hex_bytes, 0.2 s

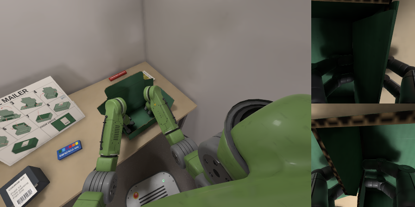R -14 709 468, 0 96 27, -80 16 -57, 0, tips 18 -9 127, 18 6 126, -18 8 127, -18 -8 125. L -198 713 315, -6 100 0, -78 -5 -62, 24, tips 19 17 129, 18 -23 130, -18 -23 130, -18 17 129. Base. Camera 714, 0 81 59, 100 0 0

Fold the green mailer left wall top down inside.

800800800800800800FFF8008008008008008008008008008008008007FA80C809800800800FFF8027A17CA80088D7A98008987AC80077B79C800800800
